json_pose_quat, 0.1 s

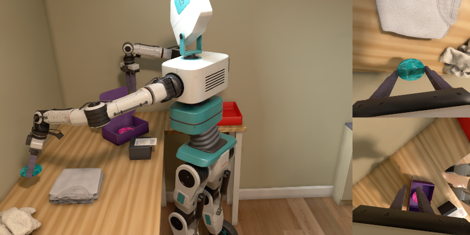R 573 -64 238, 0 0 -100, -99 10 0, 34. L 469 689 105, 23 32 -92, -81 59 0, 92. Base. Camera -810 1212 873, 58 -71 -41, -79 -62 -4
{"right": {"position": [0.573, -0.064, 0.238], "rotation": [0.002, 0.669, -0.743, -0.001], "gripper": 0.034}, "left": {"position": [0.469, 0.689, 0.105], "rotation": [0.177, -0.442, 0.875, 0.091], "gripper": 0.092}, "base": [0.000, 0.000, 0.000]}

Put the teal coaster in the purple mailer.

{"right": {"position": [0.573, -0.065, 0.238]}, "left": {"position": [0.469, 0.681, 0.108], "rotation": [0.177, -0.438, 0.877, 0.090], "gripper": 0.080}}
